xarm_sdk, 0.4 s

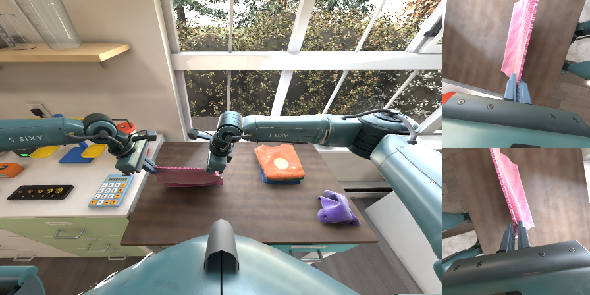R 438 42 974, 15 31 -94, 99 -5 14, 8. L 434 234 970, 14 -29 -95, -99 -4 -13, 3. Base. Head 0 43. Camera 112 0 1378, 73 0 -68, 0 -100 0
right.set_servo_cartesian([437.5, 42.2, 973.5, 171.5, -18.0, 90.0])
right.set_gripper_position(58)
left.set_servo_cartesian([433.8, 233.5, 970.3, -172.0, -17.0, -89.8])
left.set_gripper_position(25)
base.move(0.0, 0.0, 0.0)
head.move(0.1, 43.1)

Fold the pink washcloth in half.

right.set_servo_cartesian([386.9, 41.1, 934.7, 171.6, -17.7, 89.6])
right.set_gripper_position(62)
left.set_servo_cartesian([383.1, 233.7, 933.0, -172.0, -17.2, -89.7])
base.move(-0.1, -0.1, 0.0)
